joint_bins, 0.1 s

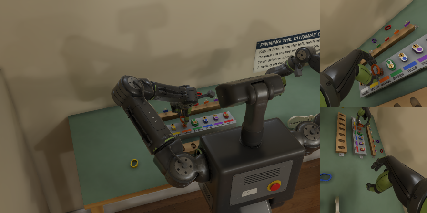R joints 115 78 -105 100 117 -67 -35, 448 -344 955, 0 0 -100, 58 81 0, 50, tips 15 14 124, 24 79 125, 6 79 125, -10 40 66, -22 39 59. L joints 120 20 -124 111 68 -58 99, 490 48 879, -1 0 -100, -100 1 1, 35, tips 14 -22 124, 23 -71 125, 6 -73 125, -10 -43 56, -22 -42 50. Torso joints 316. Base. Camera -745 488 1998, 75 -20 -63, -29 -96 -4

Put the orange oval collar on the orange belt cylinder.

128 128 128 128 128 128 128 134 128 128 128 128 128 128 128 128 128 128 128 128 128 128 128 127 127 128 128 127 128 129 53 128 128 128 128 128 128 128 128 128 128 128 128 128 128 128 128 128 128 128
